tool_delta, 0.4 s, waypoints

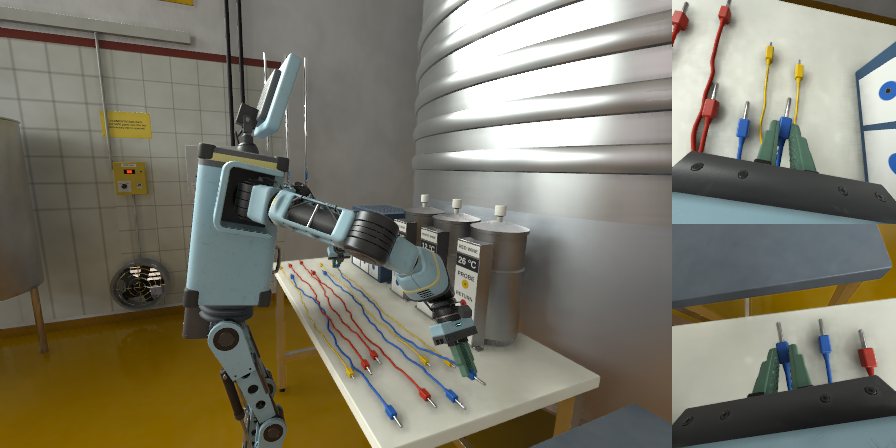R 332 495 709, 26 82 -51, -89 0 -46, 15. L 5 497 1558, -14 82 56, 97 -1 25, 15. Base. Camera 546, 0 18 98, 100 -1 0

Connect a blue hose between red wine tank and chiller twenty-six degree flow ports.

R515473427527500459485 L523524438473499540485 B500500500
